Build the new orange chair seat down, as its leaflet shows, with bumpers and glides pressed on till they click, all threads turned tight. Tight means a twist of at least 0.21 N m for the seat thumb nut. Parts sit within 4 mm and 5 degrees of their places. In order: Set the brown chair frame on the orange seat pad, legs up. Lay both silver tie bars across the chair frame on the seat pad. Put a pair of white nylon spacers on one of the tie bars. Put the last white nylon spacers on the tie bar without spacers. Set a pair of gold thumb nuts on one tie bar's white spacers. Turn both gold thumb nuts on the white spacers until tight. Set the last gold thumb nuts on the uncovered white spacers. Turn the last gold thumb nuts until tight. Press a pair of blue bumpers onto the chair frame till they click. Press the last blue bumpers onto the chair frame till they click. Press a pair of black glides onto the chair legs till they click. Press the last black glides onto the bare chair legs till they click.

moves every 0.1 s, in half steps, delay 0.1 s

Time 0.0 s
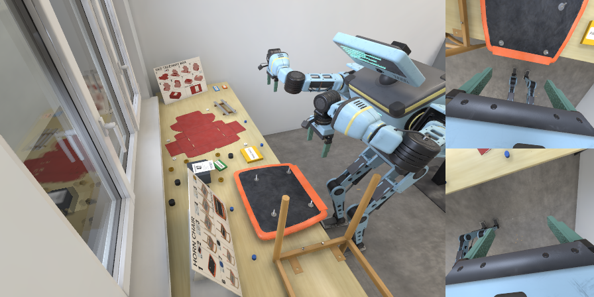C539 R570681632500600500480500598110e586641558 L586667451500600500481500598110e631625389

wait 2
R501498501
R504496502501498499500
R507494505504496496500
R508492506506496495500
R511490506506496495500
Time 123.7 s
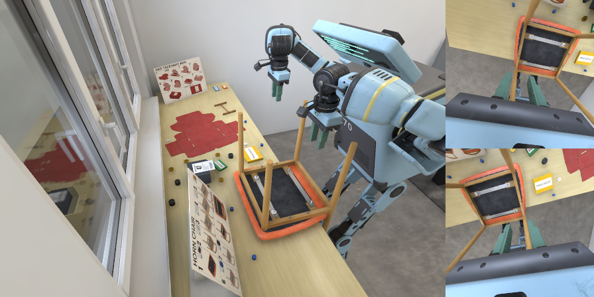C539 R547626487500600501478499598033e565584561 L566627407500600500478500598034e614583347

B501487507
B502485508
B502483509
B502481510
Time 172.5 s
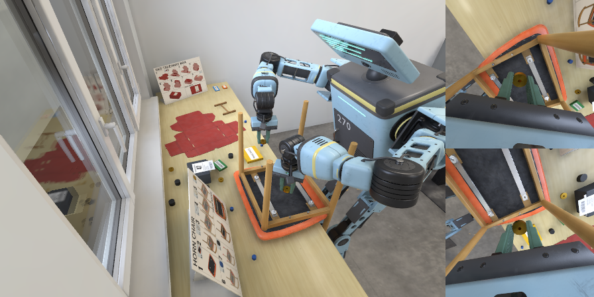C539 R534678475500600500400500493027e549612551 L548688411501600500409500542027e591613350

R489546488500464500500e491526484 L481534503500474500500
R489544488500464503500e493524483 L481532503500476500500
R489546488500462500500e493526483 L483534505500476500500
R487544488500462500500 L483534505499476501500
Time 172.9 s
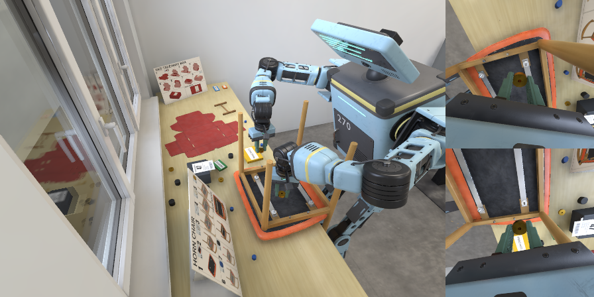C539 R531688472499600500406499465027e547617547 L544695412501600500403501524027e588617352

R488548487500464500500 L483538505500476500500
R488550487499464501500 L484542503500478500500
R489554488500466500500 L489550502500482500500e488522516
R492566491500472500500 L491550502500488503500
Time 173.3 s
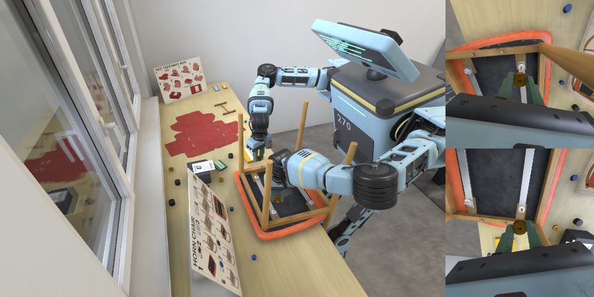C539 R528699469500600500419500441027e545623543 L540704412501600500400501507027e585622356

R493574495500480500500 L494544500
R499566499 L499534501500498500500
R499544499e499518490 L499520501
R500522500500500503500 L501510501
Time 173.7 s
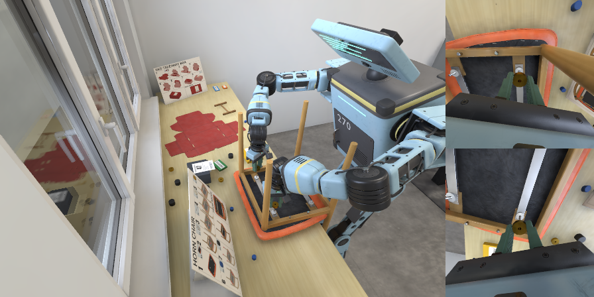C539 R527713468500600500427500432027e545632539 L539713413500600500400500503027e584627358

hold
R500498500500500500500
hold
R500500500
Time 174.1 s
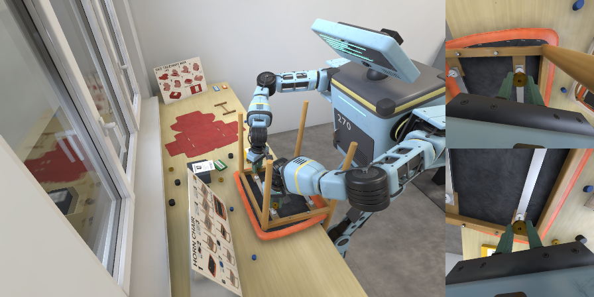C539 R527715468499600500427499431027e545632538 L539714413500600500400500503027e584628358

R500502500 L500502500
R500514503 L501512504
R500526503 L501524510
R500526503 L499526508
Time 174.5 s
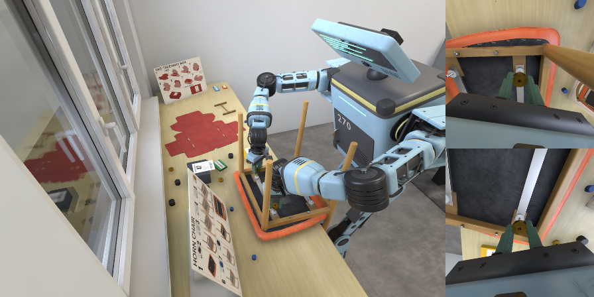C539 R527717468499600500427500431027e545633538 L539716414500600500400500503027e583629358

R499520501 L500522506
R500516500 L501516501
R500514500 L500514500
R500510500 L500512500
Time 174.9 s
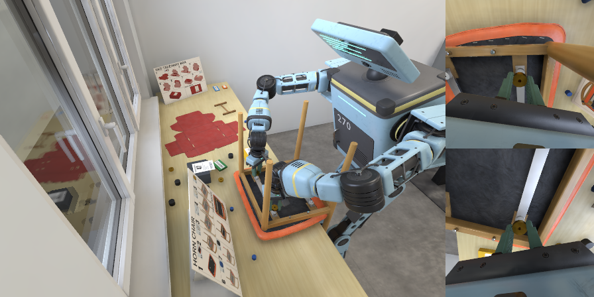C539 R527721468499600500427500431027e545636538 L539720414500600500400500503027e582632360

R500510500 L500510500
L500504500
L500502500
hold
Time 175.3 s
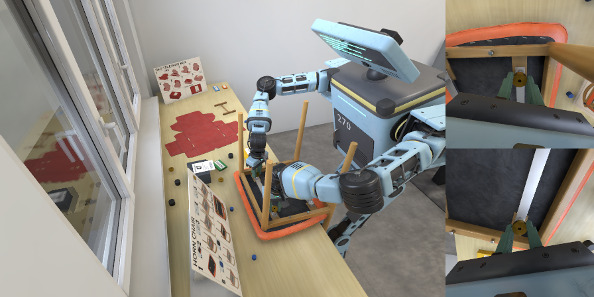C539 R527723468499600500427500431027e545637538 L539722414500600500400500503027e582633360

hold
L500498500500492500500
L500498500500482500500e499494501
L500500500500470500500
L500500500500460500500
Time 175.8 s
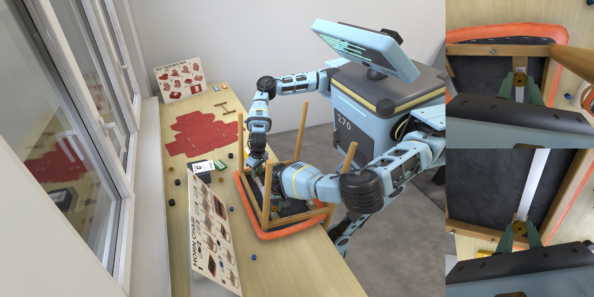C539 R527723468499600500427500431027e545637538 L539722414500600500400500496027e582633361

L500500500500462500500
L500500500500472500500
L500500500500486500500
hold
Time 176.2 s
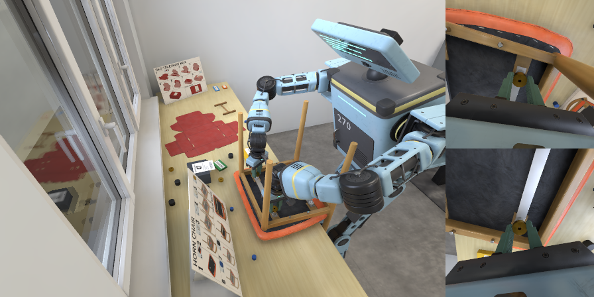C539 R527723468499600500427500431027e545637538 L539722415500600500404501471027e582633360

hold
R500506500 L500504500
R500510500 L500510500
R500512500 L500512500
